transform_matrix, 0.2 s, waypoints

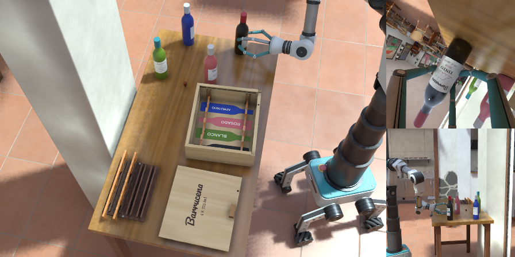R 431 -534 91, 82 -55 -18, 55 83 1, 53, tips 0 -46 198, 19 18 196, -19 18 197. Base. Camera 872 813 1611, -8 -52 -85, -98 19 -3
matrix: -0.144 0.555 0.819 0.431 0.103 0.832 -0.545 -0.534 -0.984 0.006 -0.177 0.091; gripper: 0.053; thumb: 0.000 -0.046 0.198; index: 0.019 0.018 0.196; middle: -0.019 0.018 0.197
base: 0.000 0.000 0.000

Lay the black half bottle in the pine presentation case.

matrix: -0.141 0.556 0.819 0.431 0.100 0.831 -0.547 -0.534 -0.985 0.005 -0.173 0.093; gripper: 0.038; thumb: 0.000 -0.008 0.190; index: 0.016 -0.009 0.191; middle: -0.014 -0.010 0.190
